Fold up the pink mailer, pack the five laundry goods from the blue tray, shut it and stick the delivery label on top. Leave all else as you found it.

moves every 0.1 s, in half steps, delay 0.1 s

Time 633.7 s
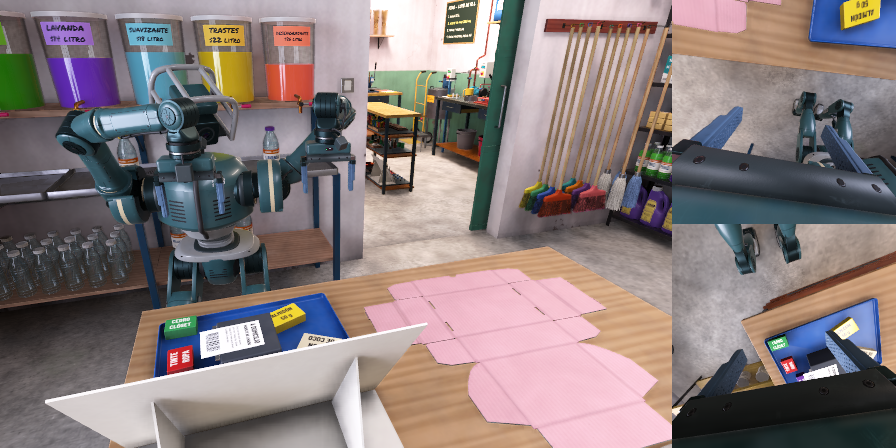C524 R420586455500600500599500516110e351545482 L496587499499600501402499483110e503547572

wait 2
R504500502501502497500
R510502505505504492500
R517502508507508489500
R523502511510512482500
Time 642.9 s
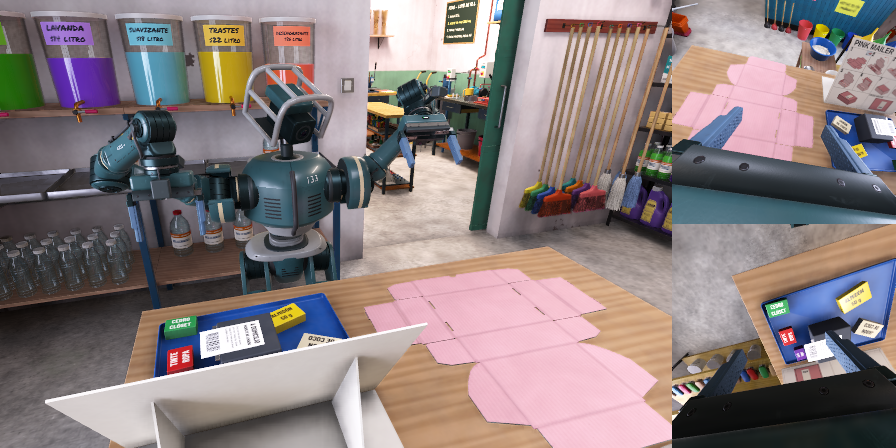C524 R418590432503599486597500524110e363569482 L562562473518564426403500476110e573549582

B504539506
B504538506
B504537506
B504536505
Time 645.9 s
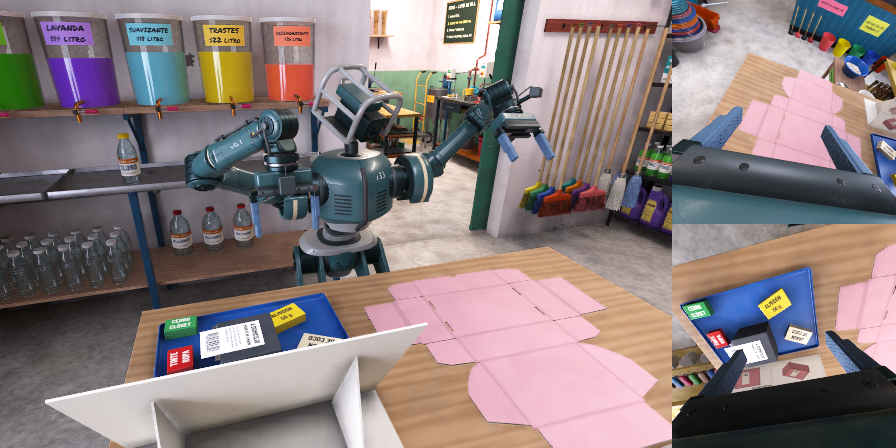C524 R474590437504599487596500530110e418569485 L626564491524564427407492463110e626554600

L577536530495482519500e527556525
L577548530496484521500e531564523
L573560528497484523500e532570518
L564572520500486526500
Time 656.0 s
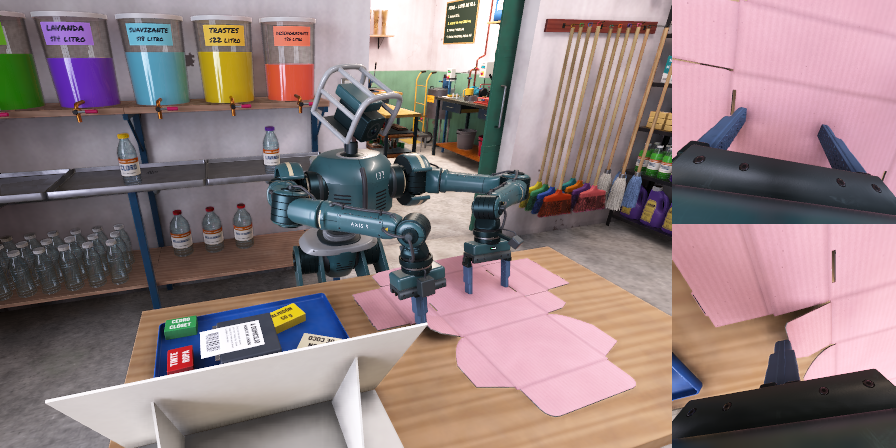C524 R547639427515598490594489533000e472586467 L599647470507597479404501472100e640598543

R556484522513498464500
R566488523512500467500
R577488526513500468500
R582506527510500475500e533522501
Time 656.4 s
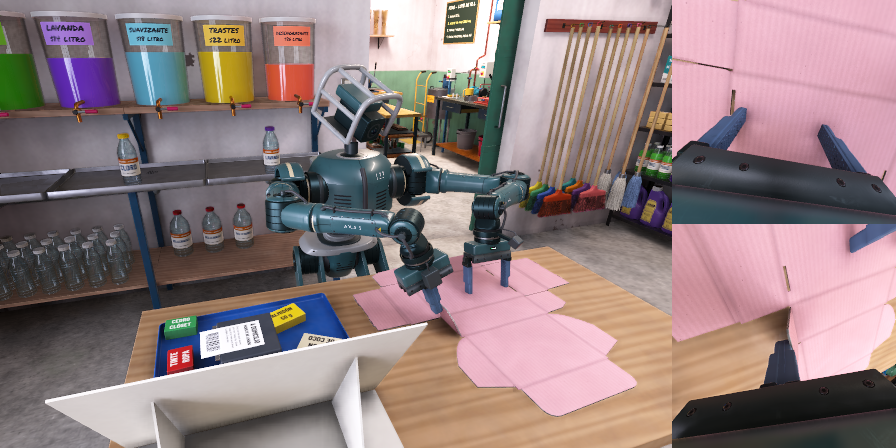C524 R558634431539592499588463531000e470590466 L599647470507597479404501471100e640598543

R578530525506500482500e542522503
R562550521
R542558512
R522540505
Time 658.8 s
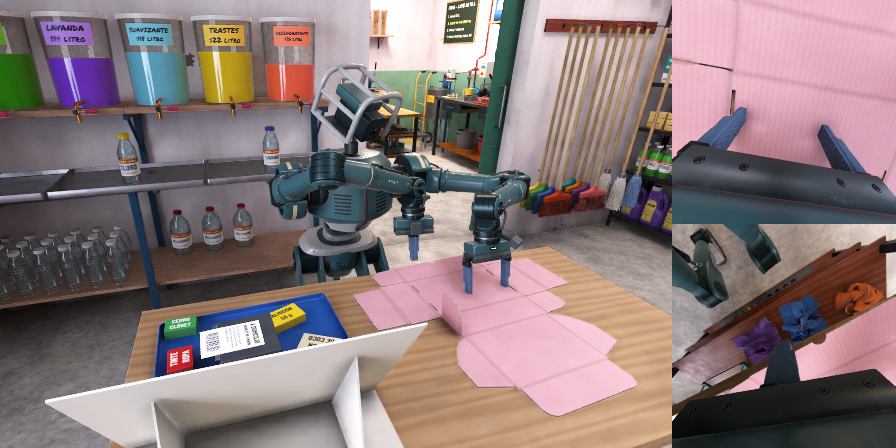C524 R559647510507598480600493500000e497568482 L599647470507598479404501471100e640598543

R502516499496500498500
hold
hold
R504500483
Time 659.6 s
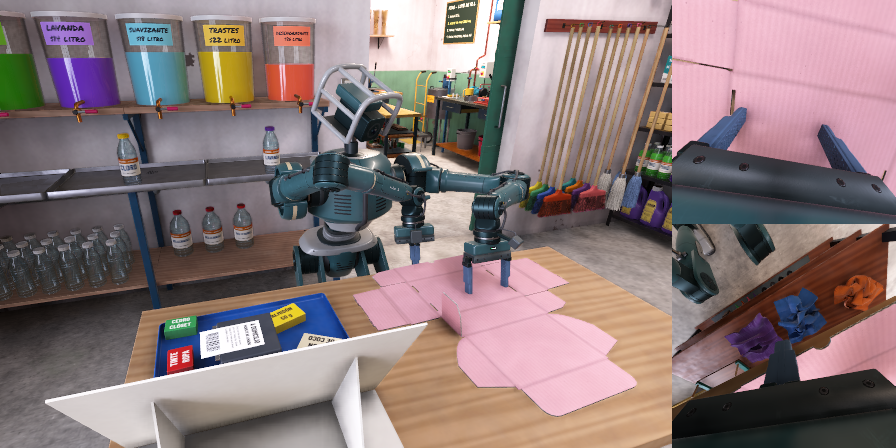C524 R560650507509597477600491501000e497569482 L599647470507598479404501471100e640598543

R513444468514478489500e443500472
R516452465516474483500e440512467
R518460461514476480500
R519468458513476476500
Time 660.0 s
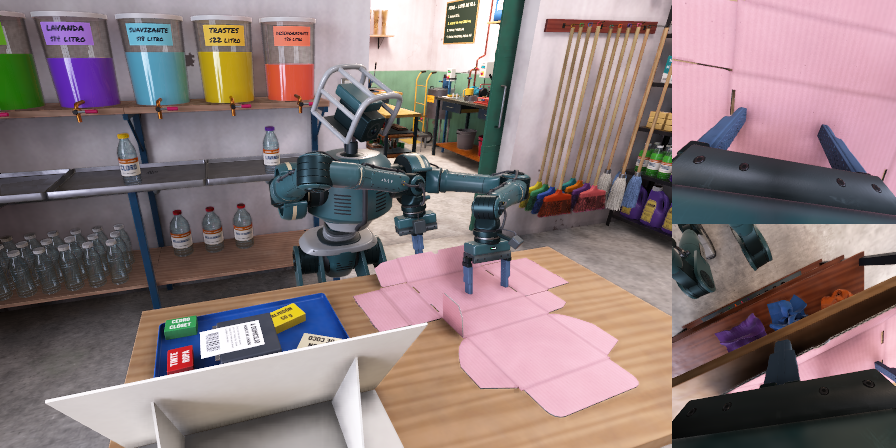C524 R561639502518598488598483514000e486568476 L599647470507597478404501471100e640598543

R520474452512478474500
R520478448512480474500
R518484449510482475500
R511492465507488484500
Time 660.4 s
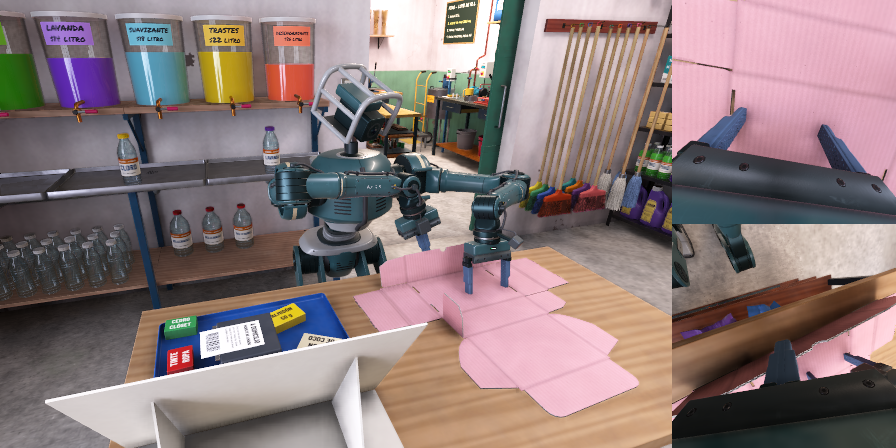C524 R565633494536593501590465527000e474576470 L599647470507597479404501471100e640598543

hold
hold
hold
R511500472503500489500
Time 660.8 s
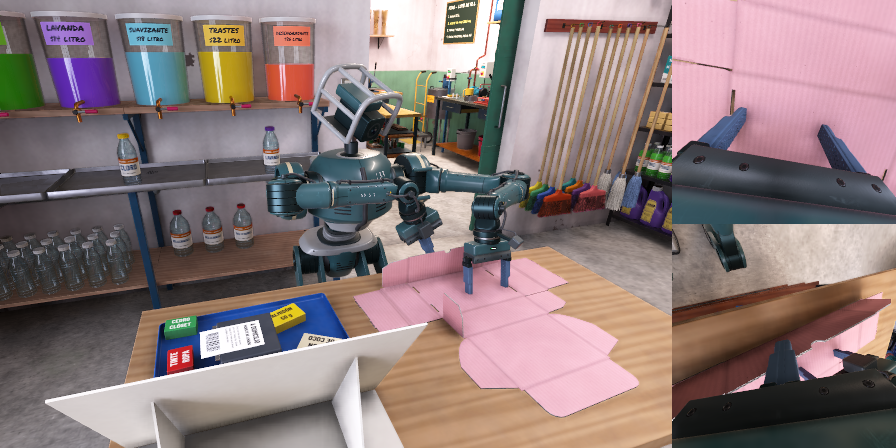C524 R566632490542590507585458531000e471580468 L599647470507597479404501471100e640598543

R519502451506498480500
R523512434507498477500e473548486
R522520437506500480500e479546489
R515518456504502488500e487530494
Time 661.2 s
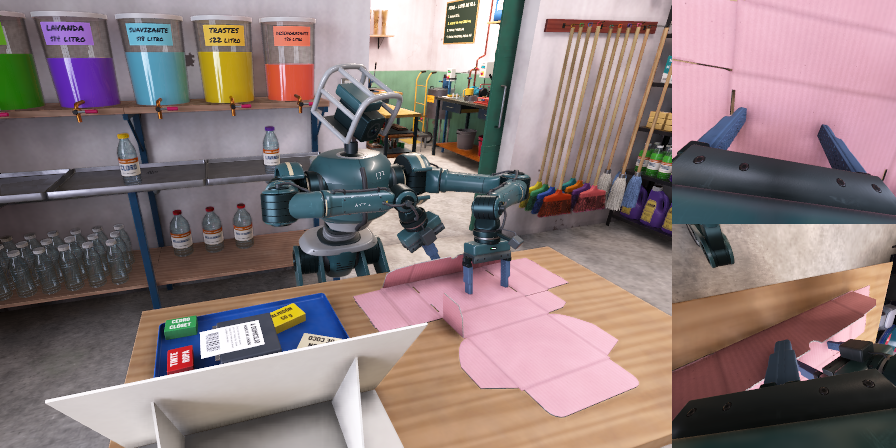C524 R569633482552585511580448530000e467586466 L599647470507597479404501471100e640598543

R504506483e492508498
R478490525497500502500e480480503
R448484557495500508500e465466505
R424500568496500512500e455466507
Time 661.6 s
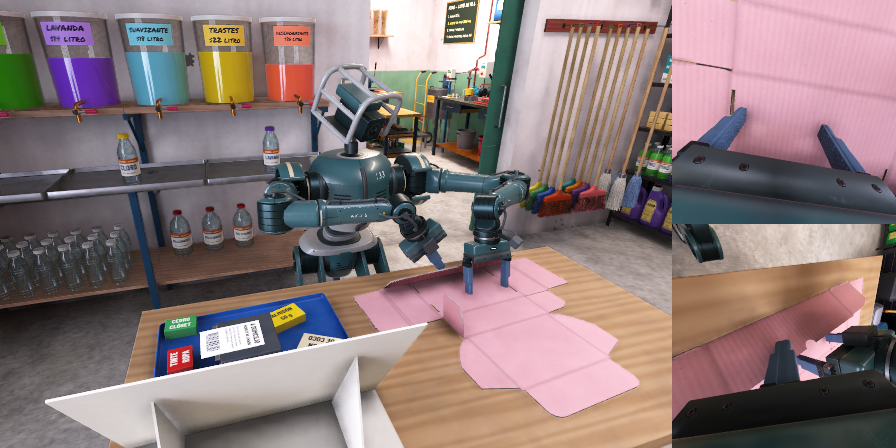C524 R569634480556582512577443529000e464589465 L599647470507597479404501471100e640598543

R413518558496502512500
R405532532
R403536506
R413536473
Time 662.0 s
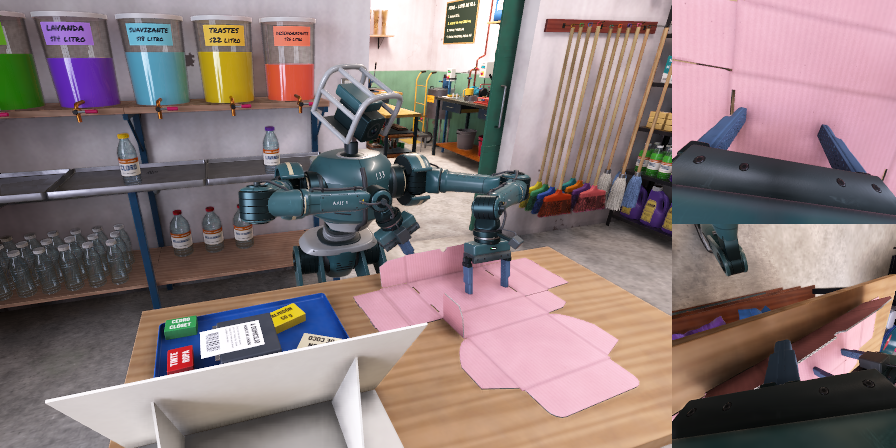C524 R551636492551586509581449530000e452584466 L599647470507597479404501471100e640598543

R433526447e423524516
R465504420e453512512
R499482407
R540478417
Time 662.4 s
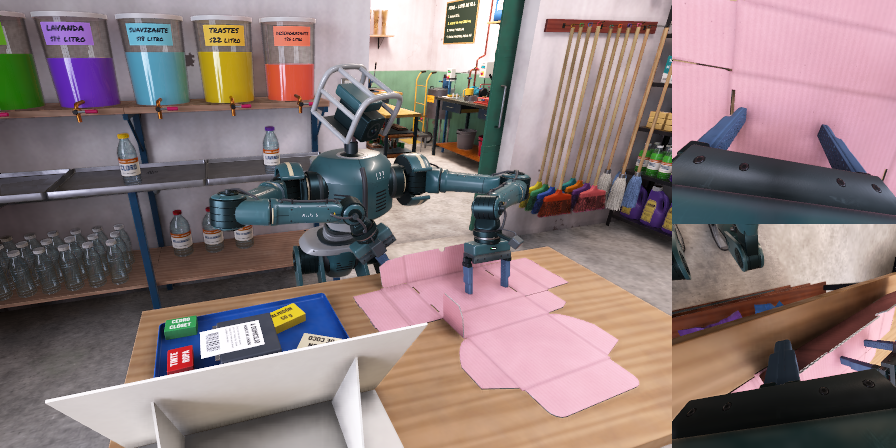C524 R537641482550586509581449530000e435589469 L599647470507597479404501471100e640598543

R573484443
R586488492
R581490537e581480490
R560498564e564474498
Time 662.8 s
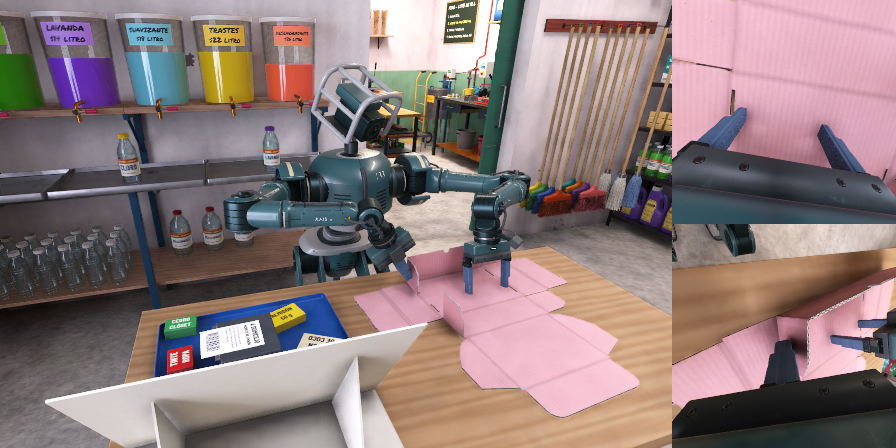C524 R549637471550586510581450530000e447589466 L599647470507597479404501471100e640598543

R539506568 L499520503
R518508545500500500500 L499506503
R506502510 L506488499504500502460
R497486457499500503500 L533466485505492504460e497478499
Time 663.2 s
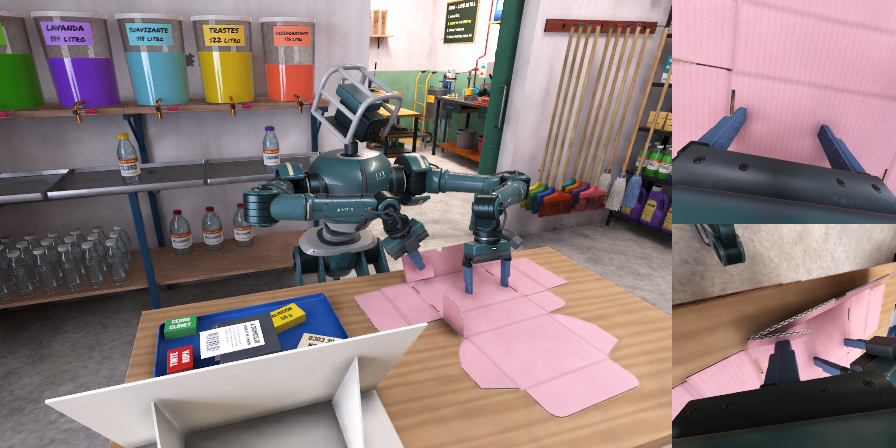C524 R558637483550586509581450531000e457585466 L599647470507598479404501471100e640598543

R495470419494500506500 L563450473506486506460e498474501
R511464414486502516500 L590464478505490504460
R533472431480504524540 L602488487504496502460
R549492449471506525540 L611504493503498501460
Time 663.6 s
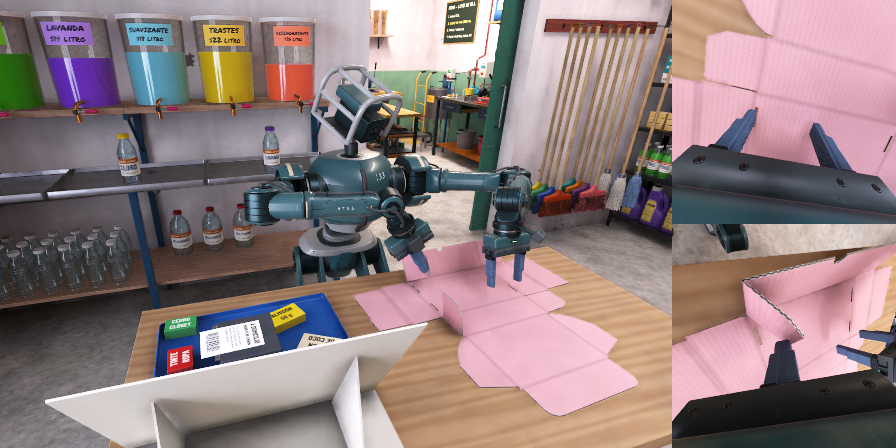C524 R558632470545589505584456532000e459583466 L611639466505599484406499465072e640595543

R558510460466506521540 L610504491502500499460
R560520468464506517540 L608504492502500499460
R562524471463506516540e594480531 L605506492502500499460
R563526473462506514540e594484539 L592522493502500499465
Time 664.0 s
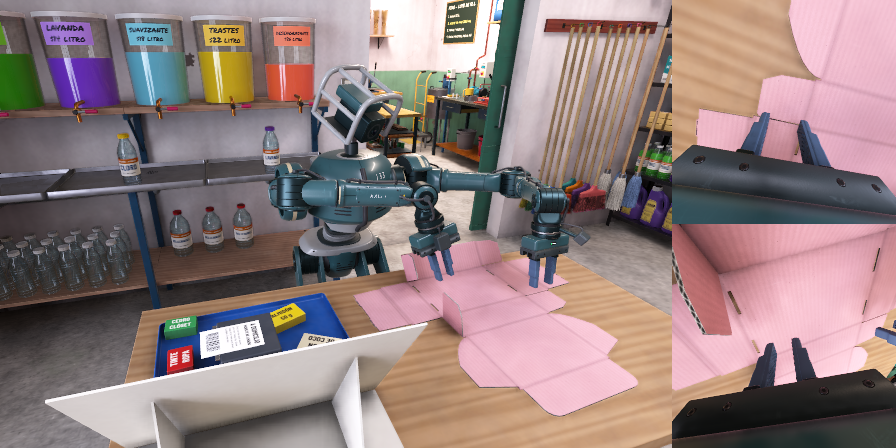C524 R570633461530594483591478536027e478577470 L634640464505599486407500464036e641596546

R562528474463506513540e593496541 L571536494500500500500
R553542479469504510540e580514535 L542542495500500500500
R542556484476502507540e563526527 L515534498
R523552491486502504537 L500522500
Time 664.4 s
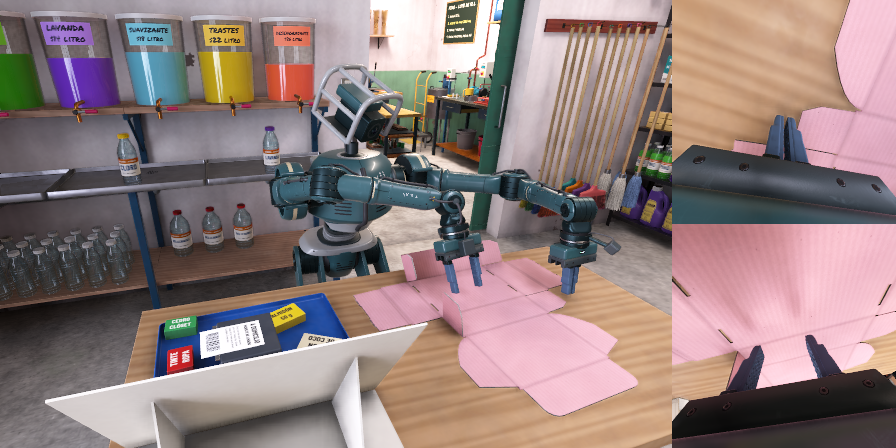C524 R582639455520589459593496536063e497576478 L649646463504599487407499464000e641598546

R508536498
R500520500
hold
hold
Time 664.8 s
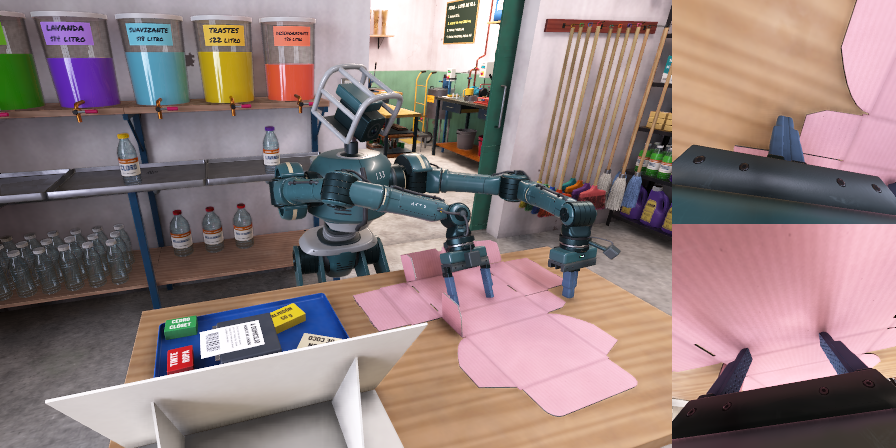C524 R585645454518586453594500535099e503580480 L649648463505599486406500465000e641599546

hold
hold
R499524498 L488506500
R498534497 L476504499
L466502498501502502500
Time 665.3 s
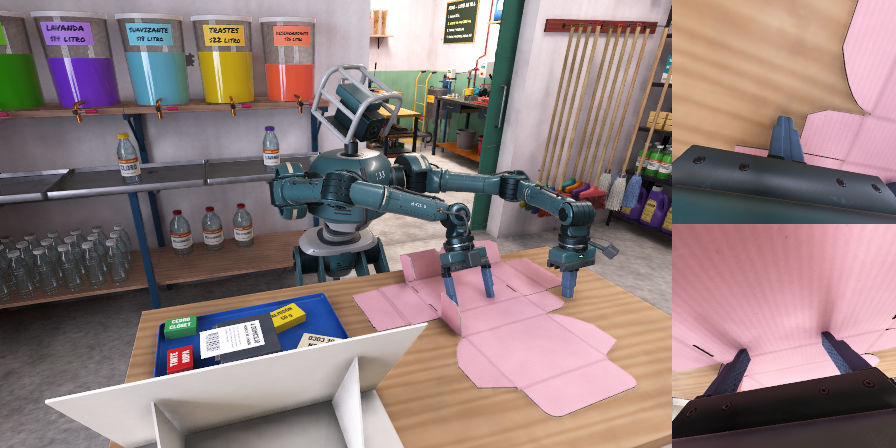C524 R585646454518586452594500535100e503580480 L648648463505599486407500464000e641599546

R499536498 L469502495
L483502496
L493498497
L487474494497502511500
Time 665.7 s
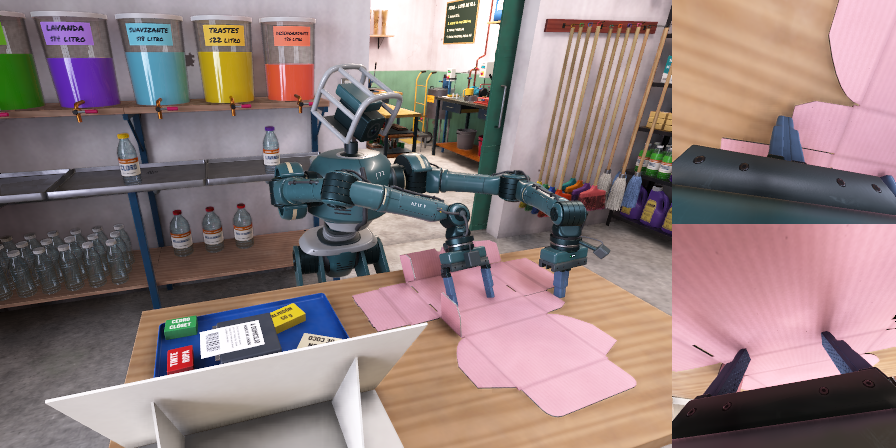C524 R585646454518586451594500535100e503580480 L644647463505599486406500465000e642599546

L480450491494502520500
L468446487492502529500e499484503
L460460485490502534500
L454476482490502537500
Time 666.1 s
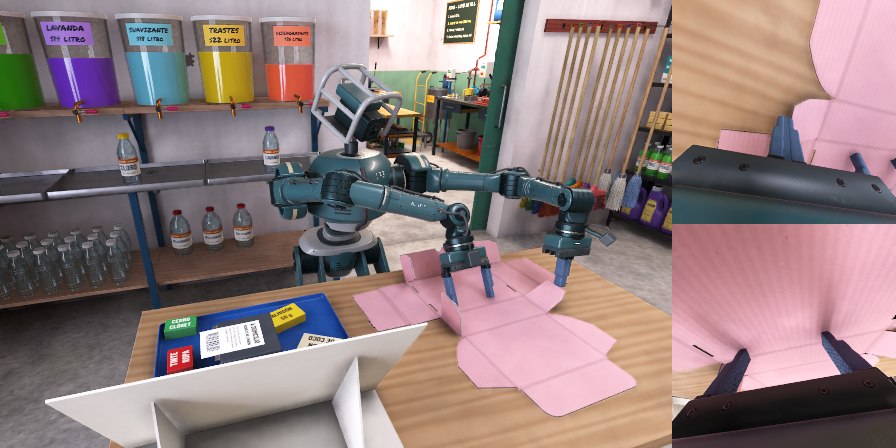C524 R585646454518586451594501535100e503580480 L641638462492598481407486465000e642597546

L447488479488502538500
R499536498 L434492472489502535500
L425492469489502532500
L418508466491500524500
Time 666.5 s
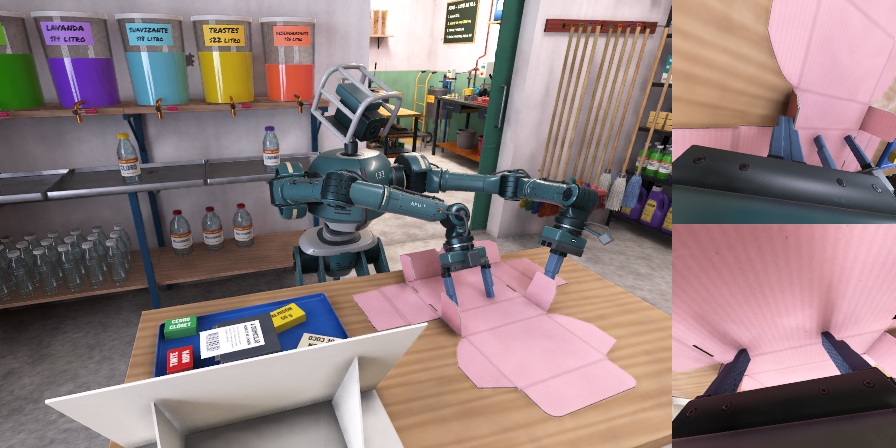C524 R585646454518585451594500535100e503580480 L629634458468591473414460468000e642599546

L426528468494500518500
L442550474496500509500e496518490
L461558482
L482542490
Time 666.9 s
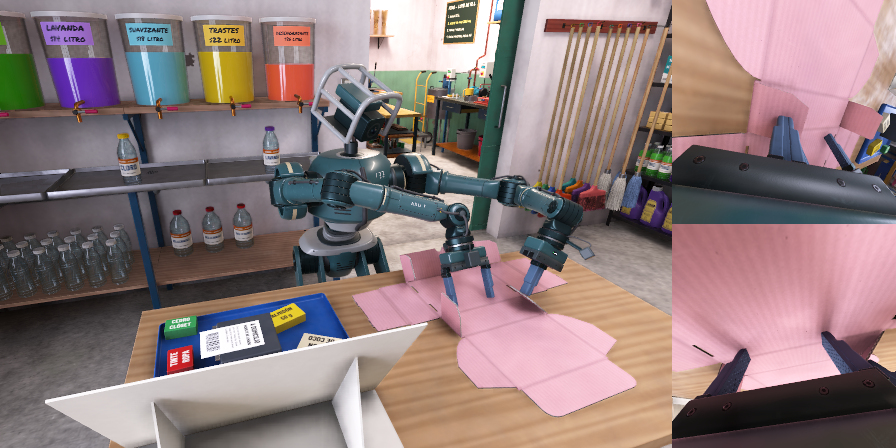C524 R585646454518585451594500535100e503580480 L614641452458586469419450470000e641603544

L499514494
L518474498507502496500
L532444502512502488500
L544438506514502480500
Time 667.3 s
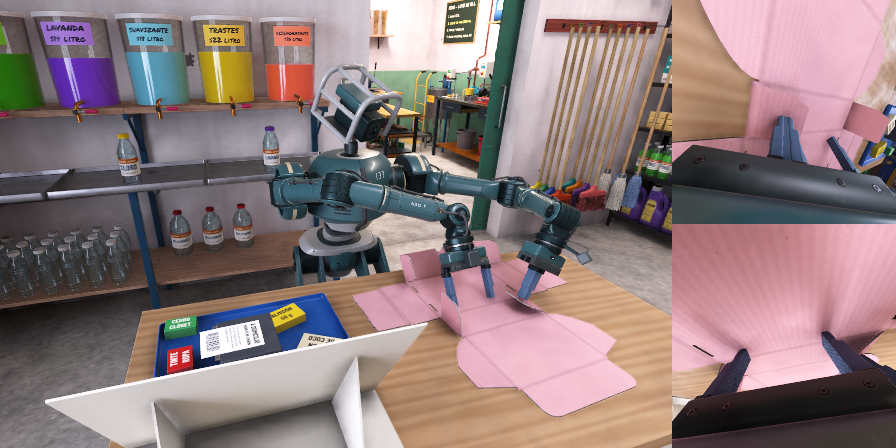C524 R585646454518585451594500535100e503580480 L615640452460587472417453470000e640604543

L547452511515502474536
L544466506517502473500
L532470499519502477500
L525470492522504479500
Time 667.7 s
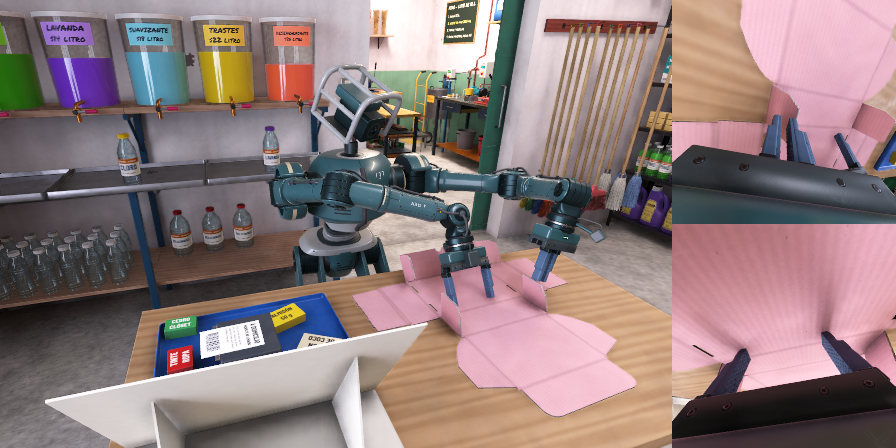C524 R585646454518585451594500535100e503580480 L623629454476595482410471467014e637596538

L520476490522504479500
L509502492518502480500
L504532495512500481500e487492482
L500550496508500483500
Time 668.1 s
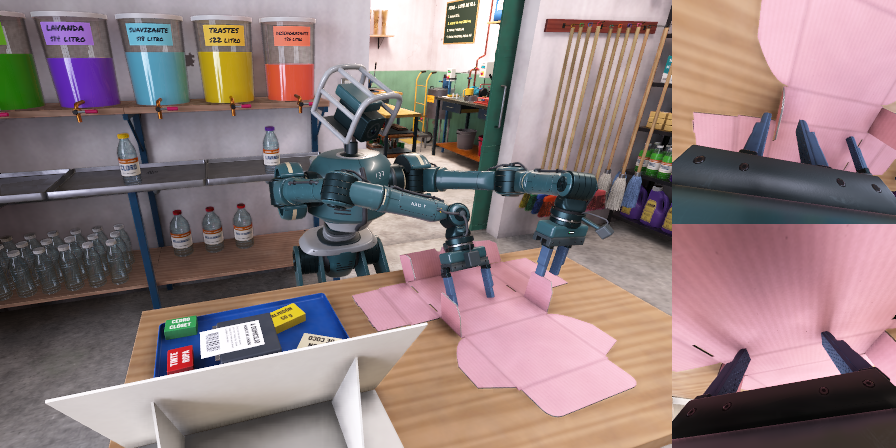C524 R585646454518585451594500535100e503580481 L626626453490599496407490466036e631589529

L499548494507500484500
L500532496
hold
L503504498500500500500
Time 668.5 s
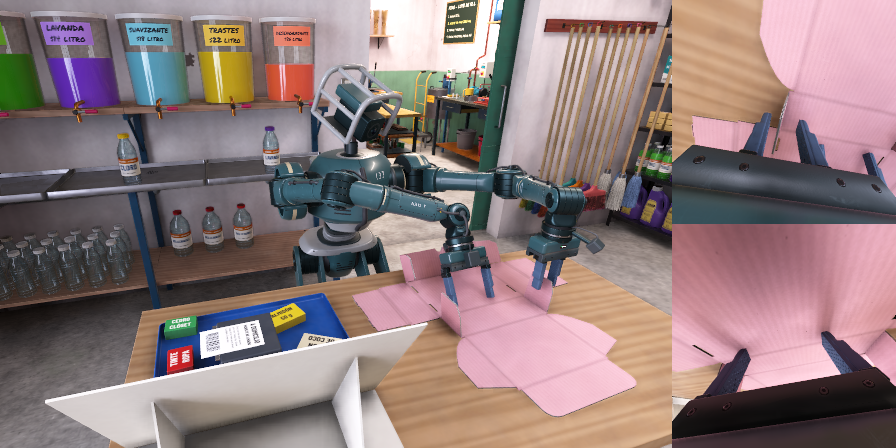C524 R585646454518586451594500535100e503580481 L626633453500600500406499466036e630591527

L501504497500500500464
hold
hold
L502504496
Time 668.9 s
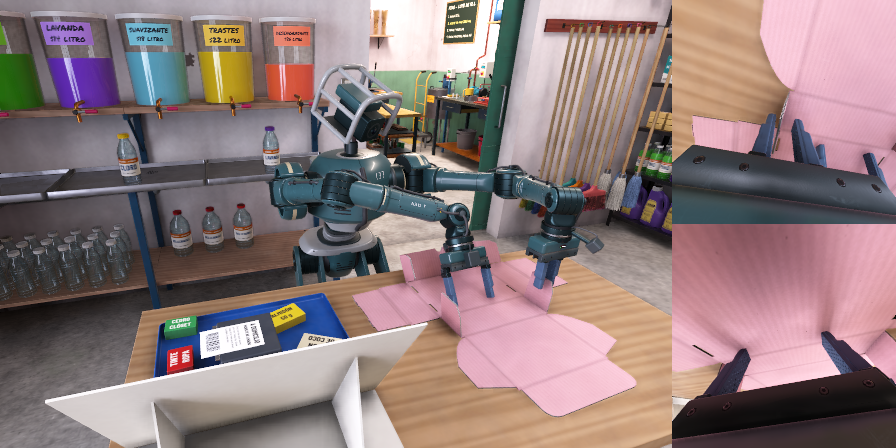C524 R585646454518585451594500535100e503580481 L626633453500600500406500466019e630591528

hold
hold
hold
hold
hold
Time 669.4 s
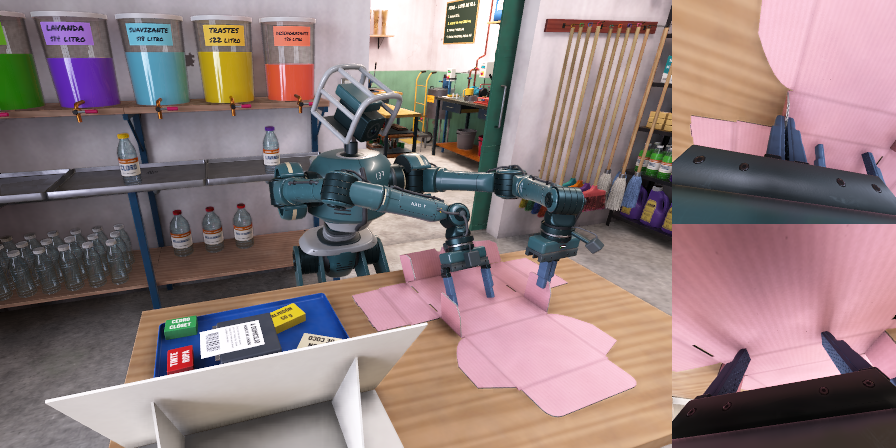C524 R585646454518585451594500535100e503580481 L625633453499600499406499466002e630591528

hold
L503498505486500492504
L501492513473500486500
L500490519465498484500
L500492519465498484500
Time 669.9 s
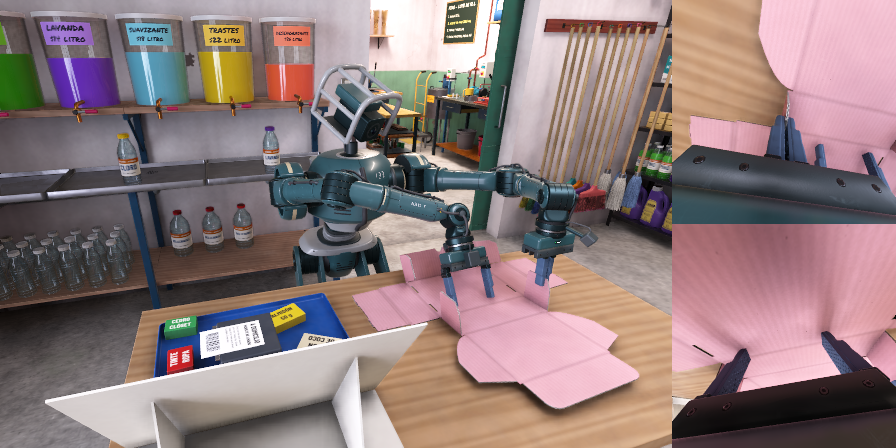C524 R585646454518585451594500535100e503580481 L625632454503599489406499466002e634591534

L498492520465498484500
L499494522465498484500
L499494522463498485500
L497496525466498486500
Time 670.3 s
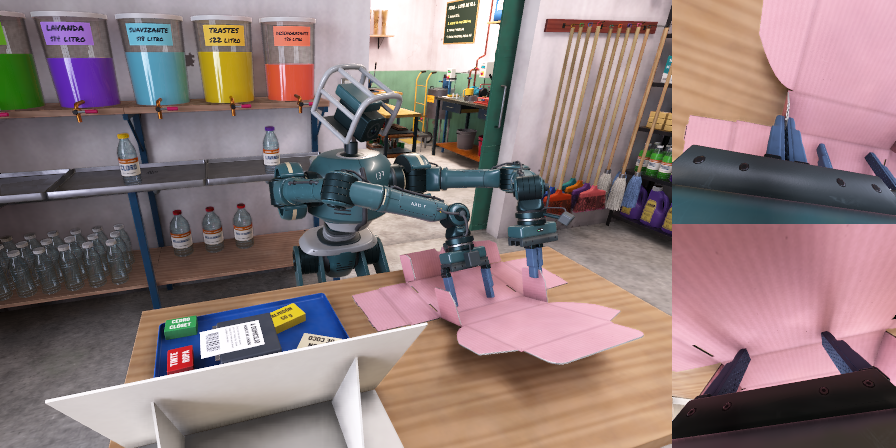C524 R585646454518585451594500535100e503580481 L623630459513592463406499466002e642593549

L493500535474498488500
L487504548483498492500
L483516560e509500553
L477528566e507502545
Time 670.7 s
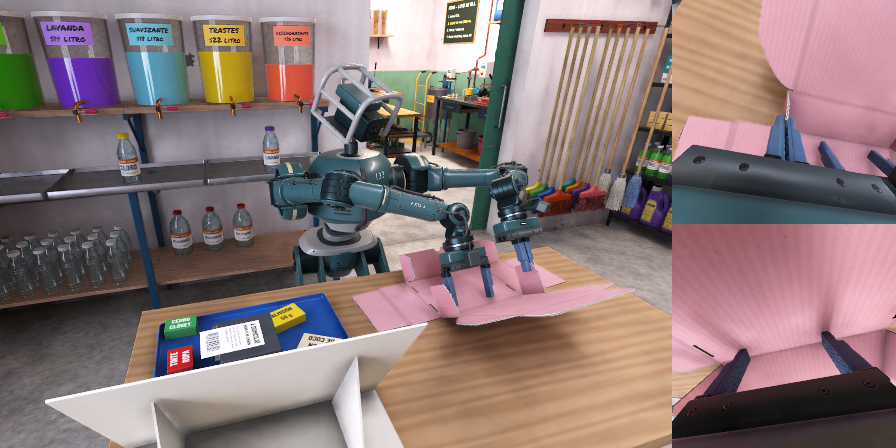C524 R585645455519586452593500537100e503580480 L621629465520579443406499465002e646597562

L476546564511502503504e504510537
L479562557514504501500e503512531
L487570543521502504500
L493572528523500507500
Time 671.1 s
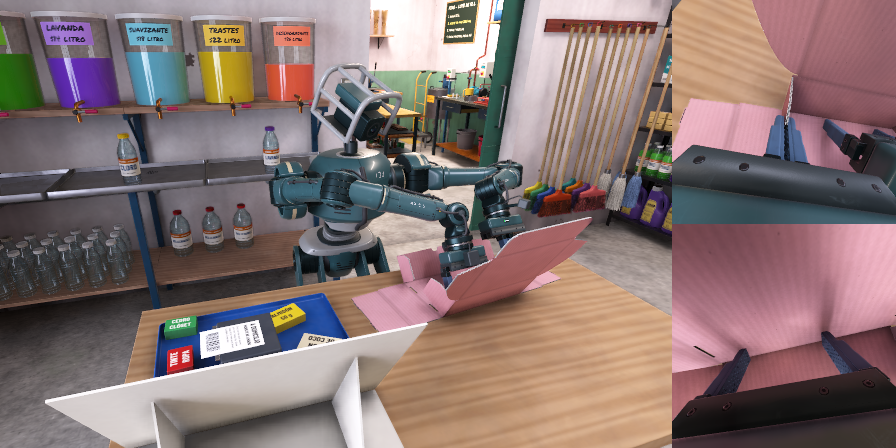C524 R585646455519586452593500537100e503580480 L617633477521577440406499465003e647598572

L500560512520500506500
hold
hold
hold
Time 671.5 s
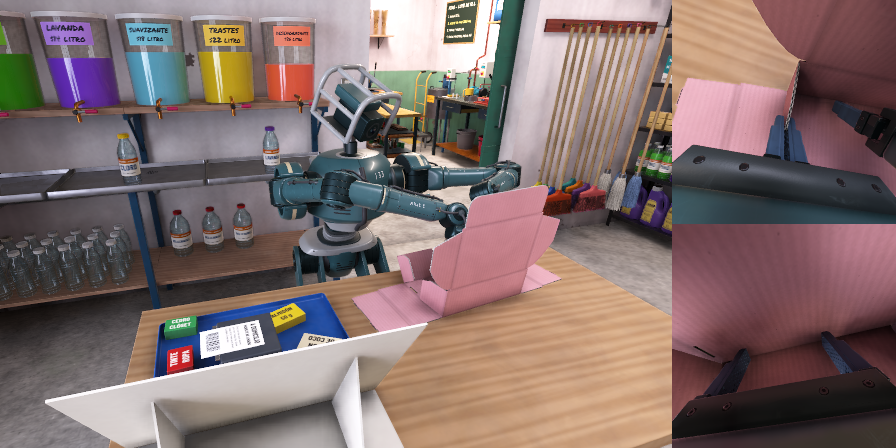C524 R585646455519586452593500536100e503580480 L615638481520581445406500466003e647599573

hold
R500512496 L503522498509498504490
R497488502506500501460 L501516502
R477456519506498501500e469460495 L499516503
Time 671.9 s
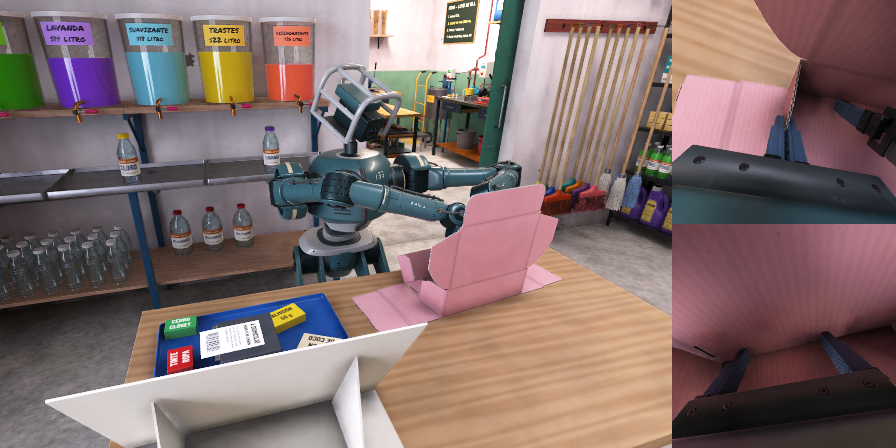C524 R585646455518586452593500536100e503580481 L615639481520582446406500466002e647599573

R453428538506494501500e445438491 L499516503
R437422546506494501500e434434491
R432426546506496501500
R427432549
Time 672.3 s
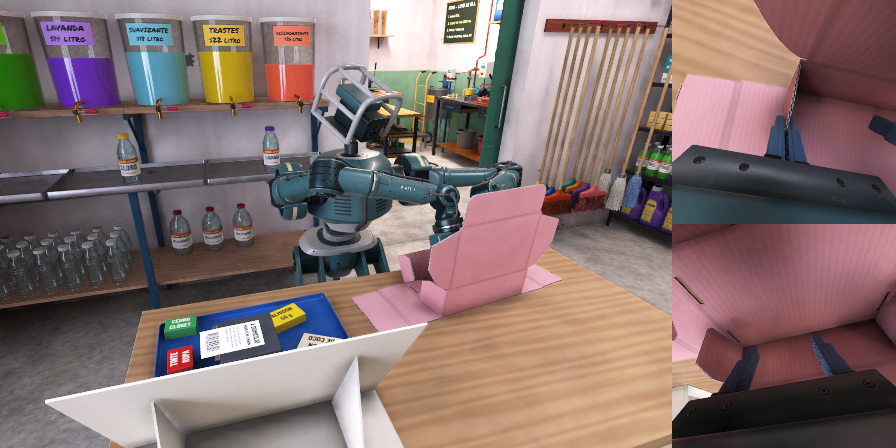C524 R577633461519588456592500539069e494570479 L615639481520582446406500466002e647599573

R422438548
R415452541497500499500
R412474528492500498500e419462502
R425514508488500496500
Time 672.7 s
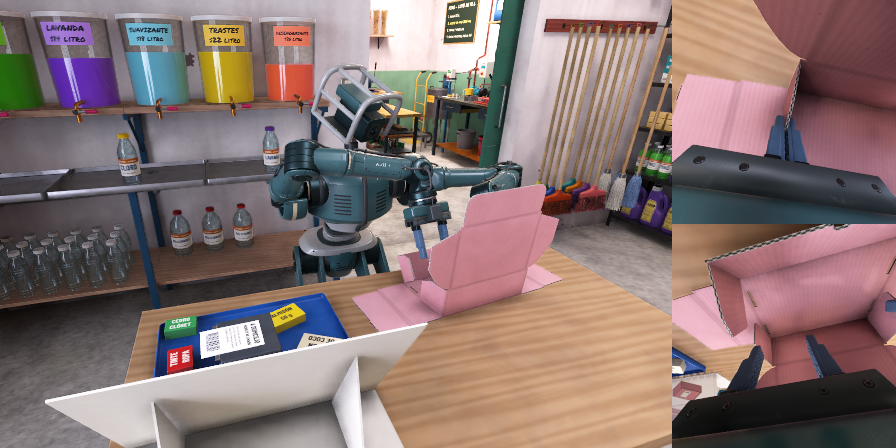C524 R561620471519588456592499539060e478560479 L615639481520582446406500466002e647599573

R447552490485500495500
R478580476485500495500
R502586466485500495500
R515570463491500496500
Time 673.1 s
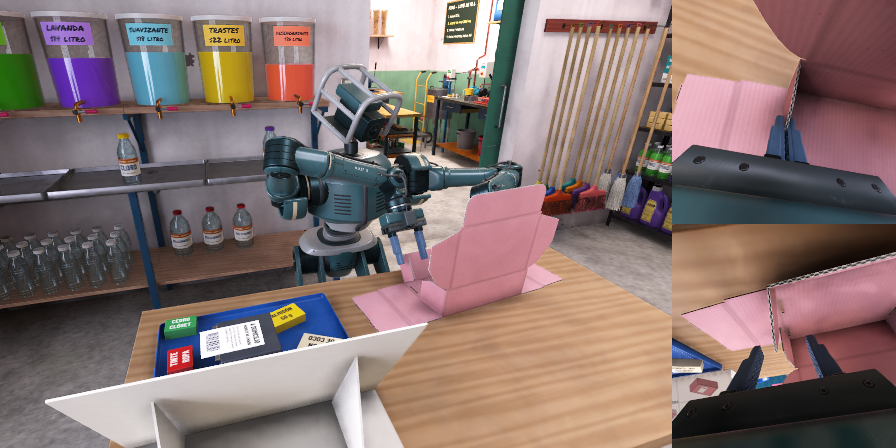C524 R549628470523582447592500540060e469560477 L615639481520582446406500466002e647598573

R518546461e520524490
R521528457
R521520454500500500470
R521522454
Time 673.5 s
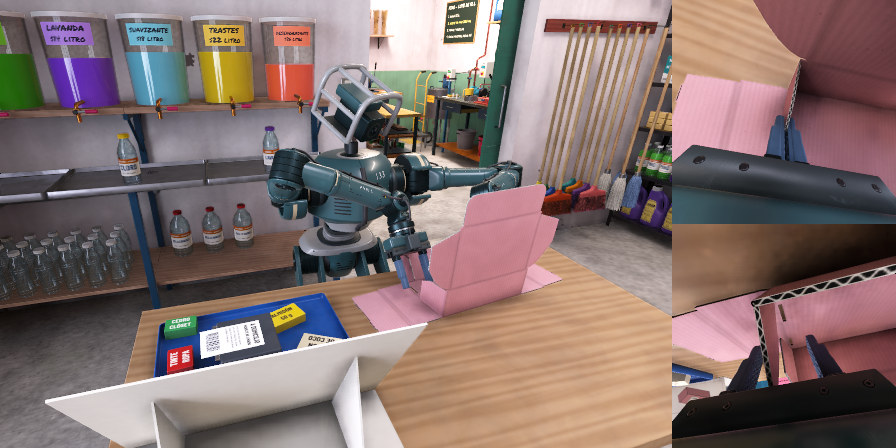C524 R553639462524579444592500540060e473566474 L615639481520582446406500466002e647598573

R519528455
R518528461
R514526470497500499460
R508518483
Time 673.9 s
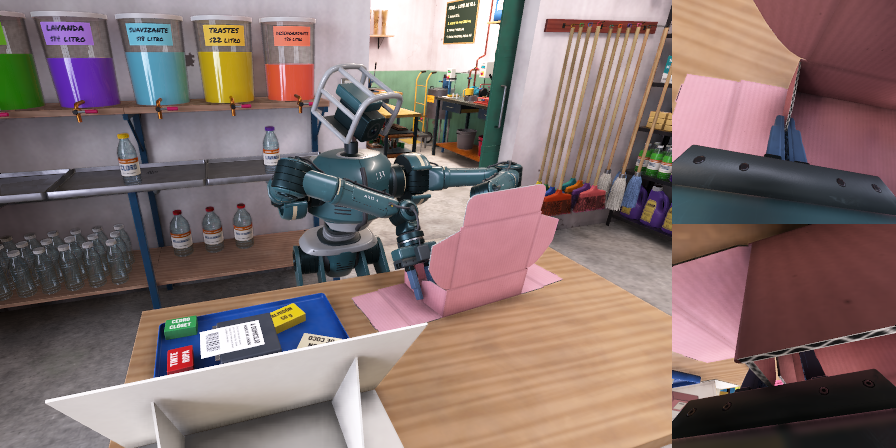C524 R557642453524580445592500539031e475570472 L615639481520582446406500466002e647598573

R504510495
hold
hold
hold
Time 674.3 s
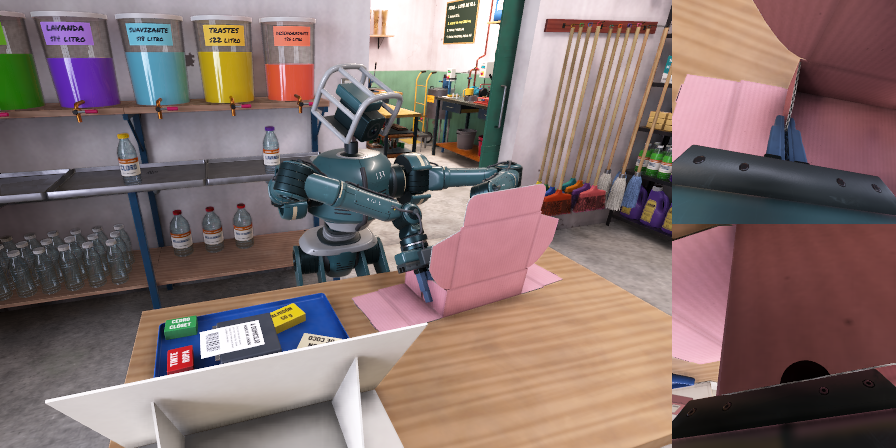C524 R558643451525579444592500540003e476571472 L615639481520582446406500466002e647598573

hold
hold
L501502497500500500500
hold
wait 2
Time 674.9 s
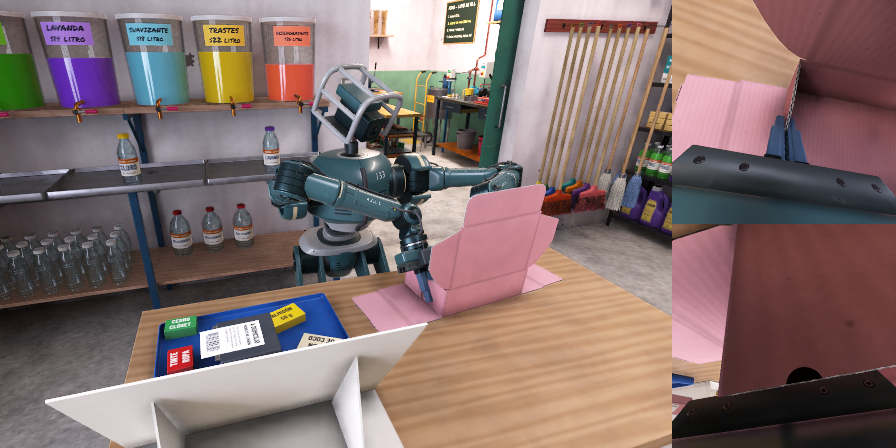C524 R558643451525579444592500540002e476571472 L615639481520582446406500466002e647598573

hold
L500502500500500500520
hold
hold
hold
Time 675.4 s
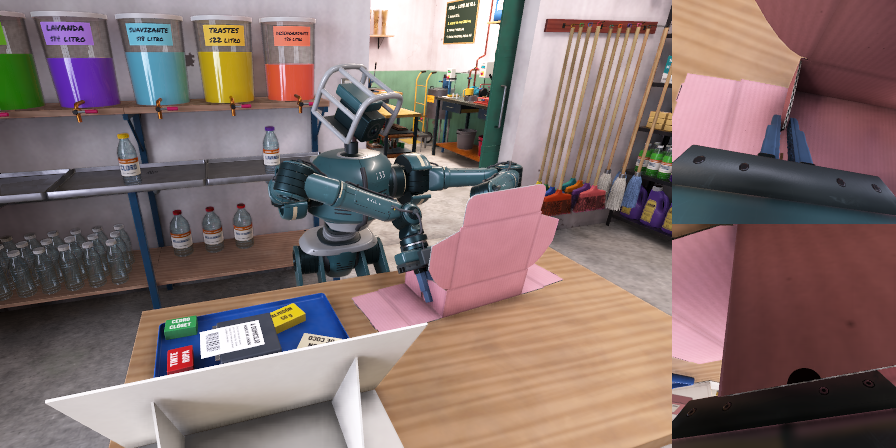C524 R558643451524579444592500540002e476571472 L615639481520582446406500466015e647598573

L499496506505498504500
L489474535515494517500
L479450562519492528478
L483446569519496535500
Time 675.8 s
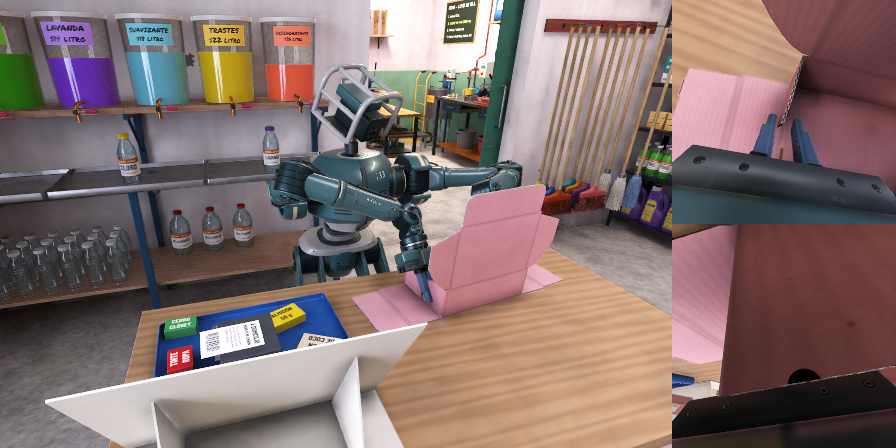C524 R558643451524579444592500540002e476571472 L614637484517585450407497464022e647598574

L493454561517502536500
R498512497 L501462556516504537500
L503468555513506537500
L502478557511508538500
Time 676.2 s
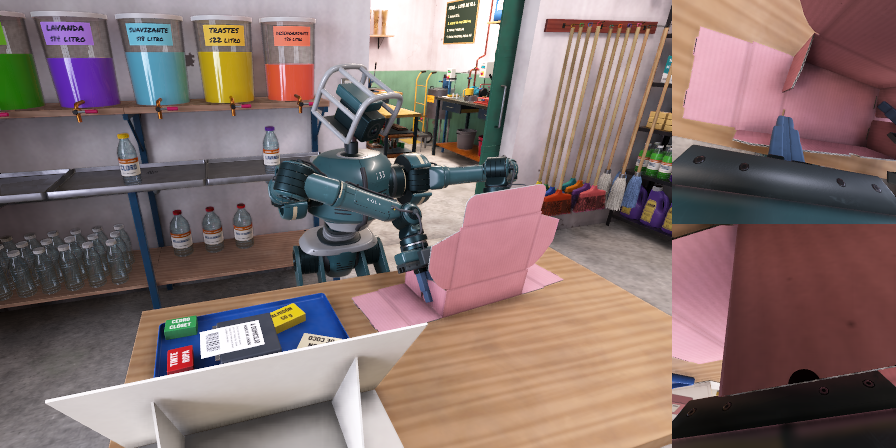C524 R558643451524579444592500540002e476571472 L612627497494592461410479462000e647597584

L497490560509508537500
L495502564509510537500
L493520561509510534500
L498558539506506522500
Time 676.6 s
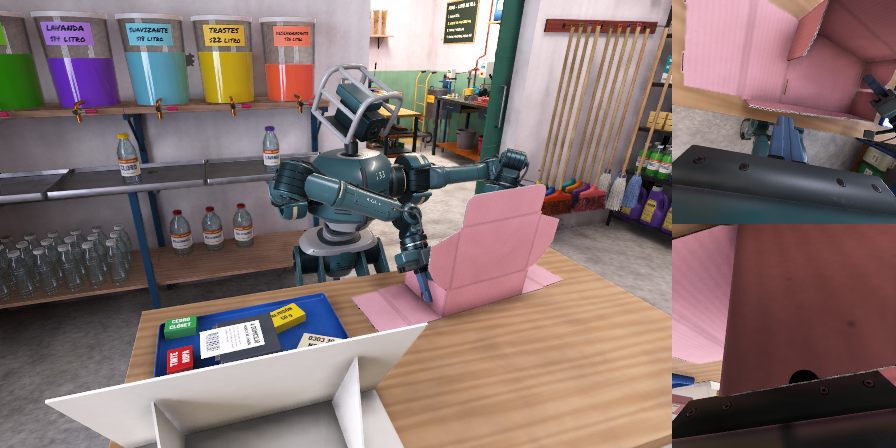C524 R558643451524579444592500540002e476571472 L612624510468589469417457465000e644601597

L506582506504502510500
L523564458
L531528420
L508508401500500500500
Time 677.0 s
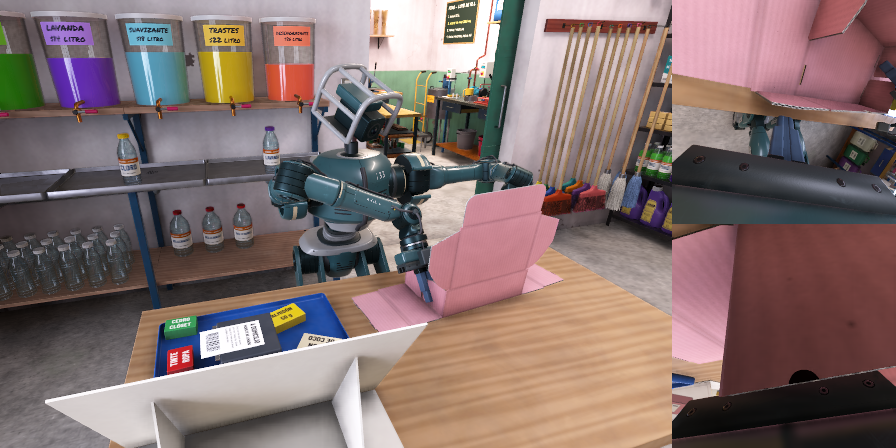C524 R558643451524579444592500540002e476571472 L613636512457586472421450466000e643602602

L472502405
L431500430e510488421
L410500461e503484447
L408498495e502492473
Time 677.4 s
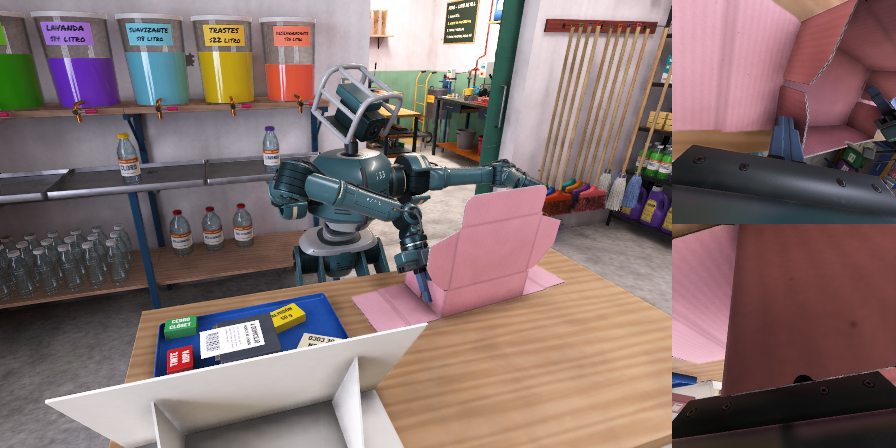C524 R558643450523579444592500539002e476571472 L609637495457586473421450466000e647600583

L423500516e500500493
L457500517
L490494504
L526472482502502499500
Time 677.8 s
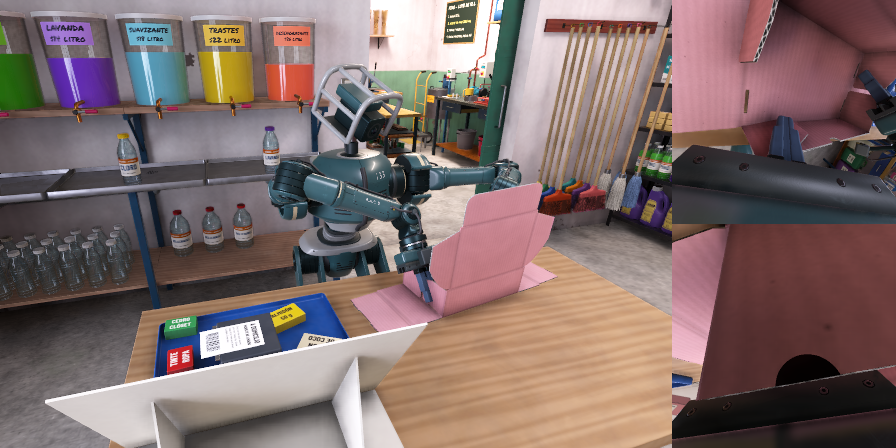C524 R558643451525579445591500542002e475571472 L594637495458586472420450466000e647599580

L554450469506502494500
L572446479513502487500
L581458498519504481500
L589476511520504476500
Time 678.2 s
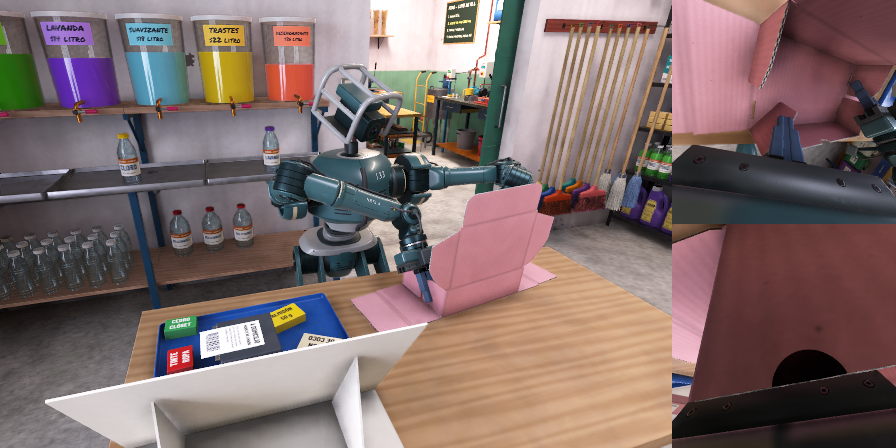C524 R558643451525579444591500540002e475571472 L603629492461589477418455464000e647596575

L596496519519504474500
L598518522516502476500e500494507
L597536525512500478500
L597544528510498478500
